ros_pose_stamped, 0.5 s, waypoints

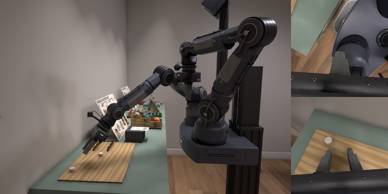R 633 216 87, 59 26 -77, 42 -91 1, 34. L 156 119 324, 0 0 -100, -87 -49 0, 0. Base. Camera 283 1052 444, 8 -99 -13, -100 -8 0
right_pose: {position: {x: 0.6329, y: 0.2164, z: 0.0868}, orientation: {x: -0.918, y: -0.201, z: -0.335, w: 0.068}}
right_gripper: {position: 0.0338}
left_pose: {position: {x: 0.1565, y: 0.1188, z: 0.3235}, orientation: {x: 0.864, y: -0.503, z: -0.001, w: 0.000}}
left_gripper: {position: 0.0000}
base: {forward: 0.0000, left: 0.0000, turn_left: 0.000}

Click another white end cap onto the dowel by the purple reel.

right_pose: {position: {x: 0.6528, y: 0.2579, z: 0.0824}, orientation: {x: -0.890, y: -0.249, z: -0.369, w: 0.102}}
left_pose: {position: {x: 0.1565, y: 0.1186, z: 0.3231}, orientation: {x: 0.864, y: -0.504, z: -0.002, w: -0.001}}
left_gripper: {position: 0.0004}
base: {forward: 0.0000, left: -0.0004, turn_left: 0.000}
